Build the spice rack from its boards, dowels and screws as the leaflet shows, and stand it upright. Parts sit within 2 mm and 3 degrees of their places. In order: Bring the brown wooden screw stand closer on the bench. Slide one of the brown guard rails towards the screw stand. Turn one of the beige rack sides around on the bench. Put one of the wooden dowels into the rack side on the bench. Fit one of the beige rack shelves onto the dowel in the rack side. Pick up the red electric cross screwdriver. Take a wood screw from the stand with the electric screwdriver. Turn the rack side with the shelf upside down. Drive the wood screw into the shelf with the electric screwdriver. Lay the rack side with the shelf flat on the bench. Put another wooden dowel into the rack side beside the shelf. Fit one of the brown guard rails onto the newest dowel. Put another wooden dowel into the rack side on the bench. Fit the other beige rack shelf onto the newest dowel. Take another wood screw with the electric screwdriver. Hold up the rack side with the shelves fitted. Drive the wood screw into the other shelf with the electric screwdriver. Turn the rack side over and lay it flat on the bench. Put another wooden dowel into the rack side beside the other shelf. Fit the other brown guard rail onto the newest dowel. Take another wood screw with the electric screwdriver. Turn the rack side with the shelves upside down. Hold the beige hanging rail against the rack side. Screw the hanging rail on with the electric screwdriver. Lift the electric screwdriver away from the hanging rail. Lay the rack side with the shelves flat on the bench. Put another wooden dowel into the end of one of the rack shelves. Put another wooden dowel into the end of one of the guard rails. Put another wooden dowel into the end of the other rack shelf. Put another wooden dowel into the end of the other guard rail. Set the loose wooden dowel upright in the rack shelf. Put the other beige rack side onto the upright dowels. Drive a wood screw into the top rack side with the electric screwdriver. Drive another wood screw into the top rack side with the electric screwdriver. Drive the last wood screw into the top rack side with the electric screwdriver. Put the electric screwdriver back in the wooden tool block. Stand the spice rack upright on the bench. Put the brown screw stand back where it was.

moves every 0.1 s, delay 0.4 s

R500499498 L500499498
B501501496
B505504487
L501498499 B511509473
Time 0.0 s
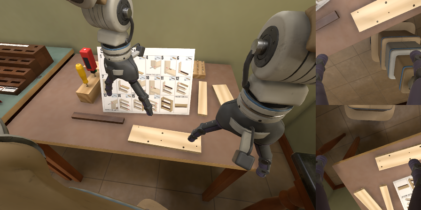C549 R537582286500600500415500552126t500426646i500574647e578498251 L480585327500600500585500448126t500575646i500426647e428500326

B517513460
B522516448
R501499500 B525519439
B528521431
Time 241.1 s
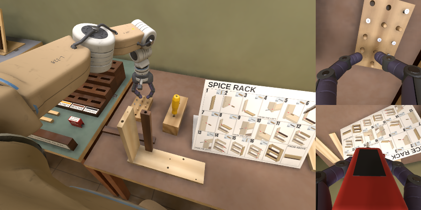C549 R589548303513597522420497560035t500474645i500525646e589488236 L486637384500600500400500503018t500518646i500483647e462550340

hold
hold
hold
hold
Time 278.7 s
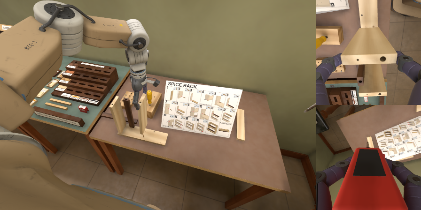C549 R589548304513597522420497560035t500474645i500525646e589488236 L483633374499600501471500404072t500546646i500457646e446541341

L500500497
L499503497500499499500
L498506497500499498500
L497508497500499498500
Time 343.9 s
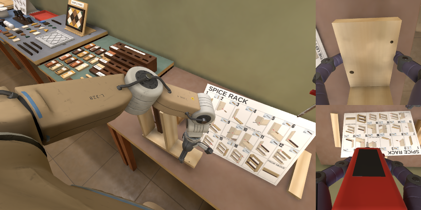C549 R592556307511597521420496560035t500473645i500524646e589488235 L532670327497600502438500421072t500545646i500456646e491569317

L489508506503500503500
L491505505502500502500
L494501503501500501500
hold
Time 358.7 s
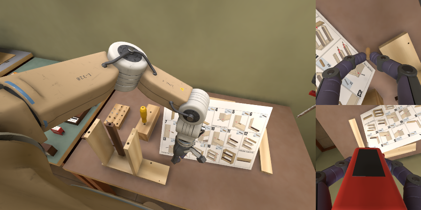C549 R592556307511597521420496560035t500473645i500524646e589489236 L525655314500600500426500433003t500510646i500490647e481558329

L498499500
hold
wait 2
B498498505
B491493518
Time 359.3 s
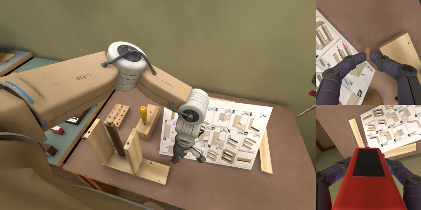C549 R592556307511597521420496560035t500473645i500524646e589489236 L524655314500600500426500433003t500510646i500490647e481558329

B482487535
L499498497501500500500 B475481551
B471477560
B471476560
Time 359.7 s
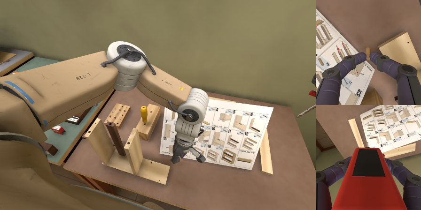C549 R592556307511597521420496560035t500473645i500524646e589488234 L524655314500600499426500433003t500510646i500490647e481557328

B474479554
B479484543
B488491525
hold
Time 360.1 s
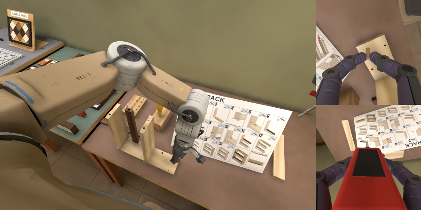C549 R592556307512597522420496560035t500473645i500524646e590488236 L525655315500600500426500433003t500510646i500490647e482558330

hold
hold
hold
hold
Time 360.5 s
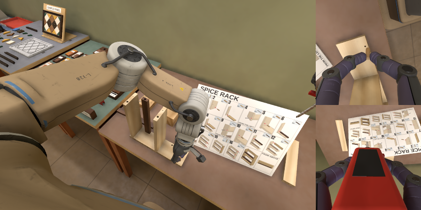C549 R592556308511597521420496560035t500473645i500524646e589489237 L525655315500600500426500433003t500510646i500490647e481558330

hold
hold
hold
R499498499 L498503508501500501500
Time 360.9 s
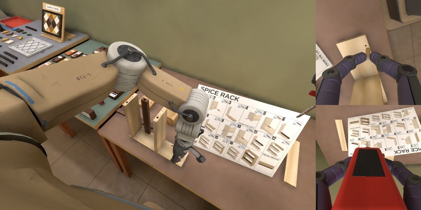C549 R592556307511597521420496560035t500473645i500524646e589489235 L524655314500600500426500433003t500510646i500490647e481558329

L496508518501500502500
L494513529502500503500
L493516536503500504500
L493518538503500505500
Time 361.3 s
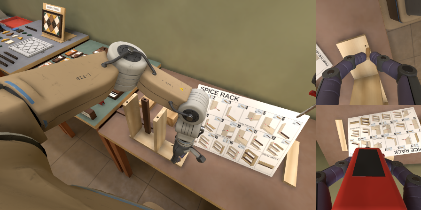C549 R592556307511597521420496560035t500473645i500524646e589489236 L524656316499600501426500433003t500510646i500490647e481558329

L494517536503500504500
L495512528503500503500
L496507519503500502500
L497503510
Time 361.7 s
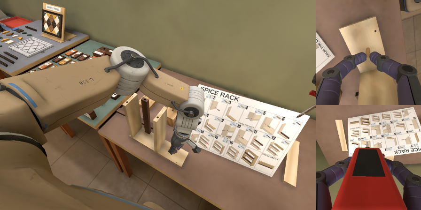C549 R592556307511597521420496560035t500473645i500524646e589489236 L522663330493600503426497433003t500510646i500490647e483561326

hold
hold
hold
hold
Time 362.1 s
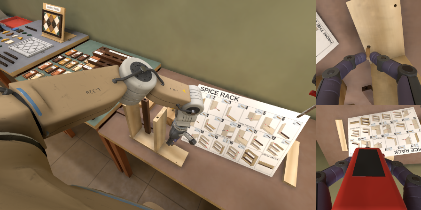C549 R592556307511597521420496560035t500473645i500524646e589488235 L521668340490599506426497433003t500510646i500490647e486565323

hold
L498499499
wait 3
L497499498
L496501497
L496502497
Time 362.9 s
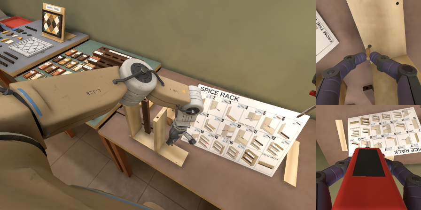C549 R592556307511597521420496560035t500473645i500524646e589489236 L521668340490599507426497433003t500510646i500490647e486565323

L498503498
L499503498
L499504498
L498503499
L498503499
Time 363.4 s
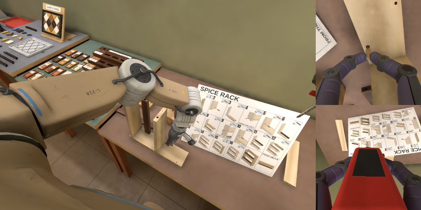C549 R592556307511597521420496560035t500473645i500524646e589488236 L520669339490599507426497433003t500510646i500490647e486566323

L499502499
hold
L499498498
hold
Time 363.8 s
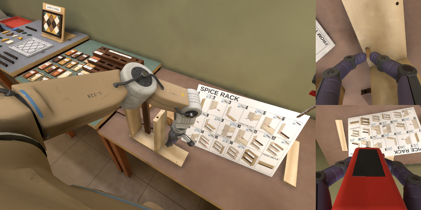C549 R592556307511597521420496560035t500473645i500524646e589488236 L520671339490599507426497433003t500510646i500490647e486568322

hold
hold
L498498499
hold
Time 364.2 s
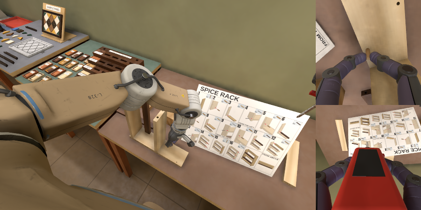C549 R592556307511597521420496560035t500473645i500524646e589489236 L520672339490599507426497433003t500510646i500490647e486568322

Lt500496499i500506498
Ri500448463 Lt500499500i500501500
Lt500502500i500498500
Lt500504500i500496500
Lt500505499i500495499
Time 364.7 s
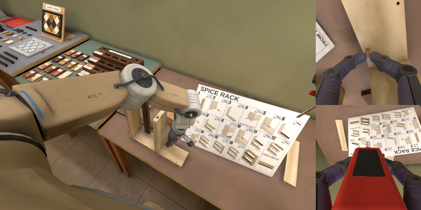C549 R592556307511597521420496560035t500473645i500524646e589489236 L520672339490599507426497433003t500510646i500490647e486568322

Li500496500
L499498498i500498500
Lt500501500
hold
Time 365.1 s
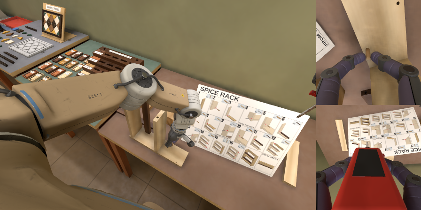C549 R592556307511597521420496560035t500473645i500524646e589489236 L520672339490599507426497433010t500513646i500487647e486568322

hold
L499497499
L499494499
L499491499500499500500
L499490499
L499491498
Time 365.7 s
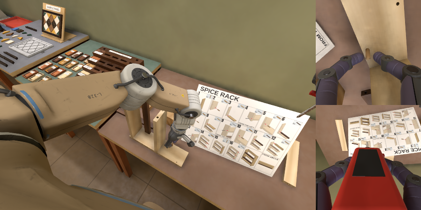C549 R592556307511597521420496560035t500473645i500524646e589489236 L520671339490599507426497433014t500516646i500485647e486568322

L498494498
hold
L499498499
hold
